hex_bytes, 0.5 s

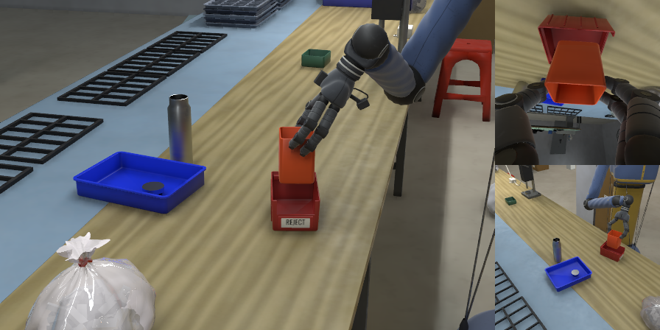R 117 566 1530, -56 83 0, -3 -2 -100, 85, tips 0 -58 177, 15 50 178, -15 50 178. Camera 770, 0 38 92, 100 1 0

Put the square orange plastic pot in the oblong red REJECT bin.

87D7DD8E67DF8067D18A6800800800800800800800800800
